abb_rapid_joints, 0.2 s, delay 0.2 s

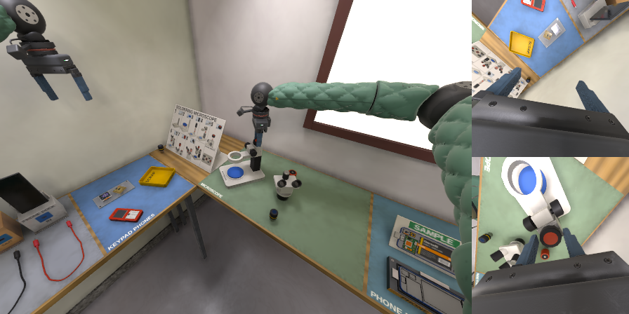R joints 102 36 -100 102 -82 85 -29, 781 -93 194, 0 0 -100, 100 6 0, 49. L joints 141 69 -125 95 108 -101 23, 703 580 415, 0 0 -100, 0 100 0, 110. Torso joints 647. Base. Head 0 37. Camera 150 5 579, 79 0 -61, 1 -100 0
T_ROB_R: MoveAbsJ [102.1,35.8,-100.3,101.5,-81.6,84.8,-28.8], vmax, fine, tool0;
T_ROB_R: g_MoveTo 49.3;
T_ROB_L: MoveAbsJ [140.9,68.6,-124.9,95.4,107.8,-101.5,23.1], vmax, fine, tool0;
T_ROB_L: g_MoveTo 110.0;
Set_torso [646.5];
Set_base [0.0,0.0,0.0];
Set_head [0.5,36.9];

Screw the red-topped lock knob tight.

T_ROB_R: MoveAbsJ [100.4,36.1,-98.0,101.5,-82.7,86.2,-80.6], vmax, fine, tool0;
T_ROB_L: MoveAbsJ [140.9,68.6,-124.9,95.3,107.9,-101.5,23.1], vmax, fine, tool0;
Set_head [0.6,36.8];
